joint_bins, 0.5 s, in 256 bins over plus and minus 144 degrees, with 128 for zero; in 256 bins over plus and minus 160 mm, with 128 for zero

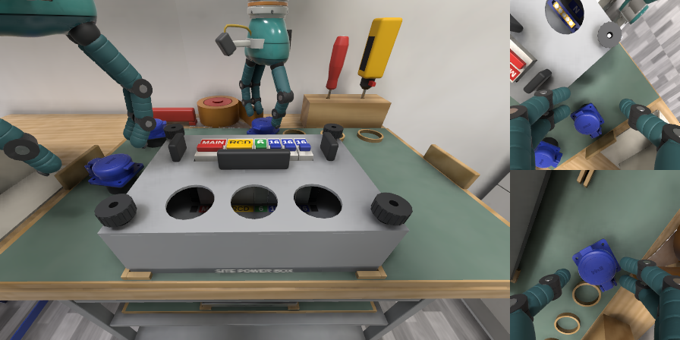R joints 102 26 -89 59 100 -78 20, 564 -20 76, 0 0 -100, 85 53 0, 56, tips 0 -37 145, 12 36 147, -12 36 147. L joints 121 64 -112 127 -79 60 -146, 361 158 123, 0 0 -100, -72 69 0, 56, tips 0 37 145, 12 -36 147, -12 -36 147. Torso joints 471. Base. Head 0 37. Camera 195 0 215, 80 0 -60, 0 -100 0

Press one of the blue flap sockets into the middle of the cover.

128 128 128 127 128 128 127 114 128 128 128 128 128 128 128 128 128 124 128 124 119 128 125 152 114 128 128 128 128 128 128 128 128 128 129 128 128 128 128 128
